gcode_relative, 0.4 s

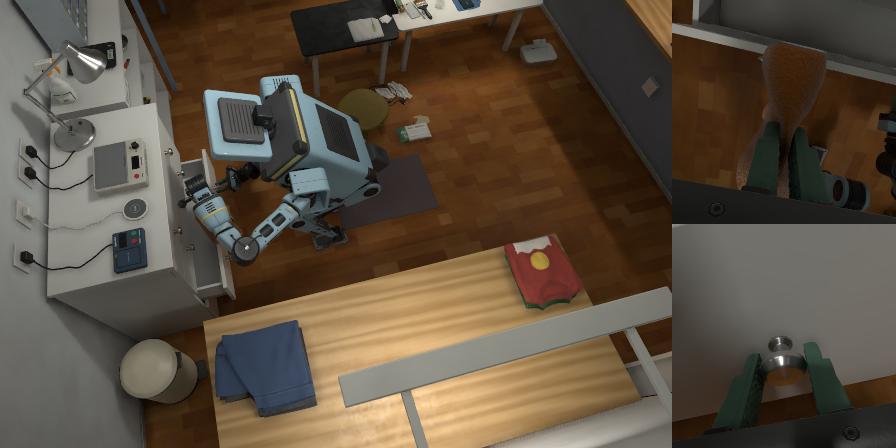R 533 -160 374, 91 0 -42, 0 -100 -1, 34. L 517 188 750, 0 0 -100, 1 -100 0, 9. Base. Camera 208 1154 2414, -10 -43 -90, -97 23 -1

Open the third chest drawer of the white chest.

T1 G91 G1 X-23.3 Y0.1 Z0.0 A0.0 B0.0 C0.0 S0.2
T2 G91 G1 X0.0 Y0.0 Z0.0 A0.0 B0.0 C0.0 S5.1
